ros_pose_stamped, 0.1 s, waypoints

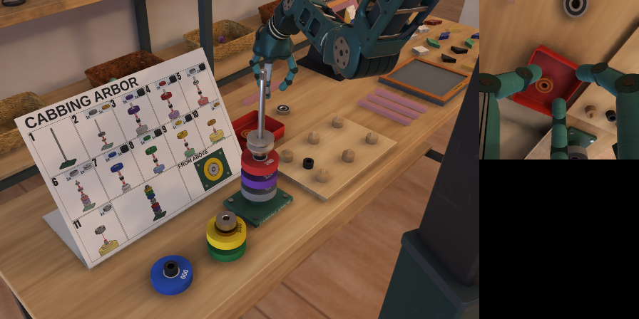R 580 6 122, 4 1 -100, -91 -41 -4, 46, tips 0 -32 153, 27 16 153, -27 16 153. Base. Camera -364 444 694, 74 -28 -61, -35 -94 0
pose: {position: {x: 0.5795, y: 0.0057, z: 0.1223}, orientation: {x: -0.839, y: 0.544, z: -0.017, w: 0.015}}
gripper: {position: 0.0461}
thumb: {thumb_x: 0.0000, thumb_y: -0.0315, thumb_z: 0.1529}
index: {index_x: 0.0269, index_y: 0.0155, index_z: 0.1525}
middle: {middle_x: -0.0273, middle_y: 0.0157, middle_z: 0.1526}
base: {forward: 0.0000, left: 0.0000, turn_left: 0.000}

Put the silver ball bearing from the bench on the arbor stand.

pose: {position: {x: 0.5920, y: -0.0102, z: 0.1389}, orientation: {x: -0.833, y: 0.553, z: -0.012, w: 0.010}}
gripper: {position: 0.0463}
thumb: {thumb_x: 0.0000, thumb_y: -0.0323, thumb_z: 0.1529}
index: {index_x: 0.0269, index_y: 0.0153, index_z: 0.1522}
middle: {middle_x: -0.0273, middle_y: 0.0154, middle_z: 0.1526}
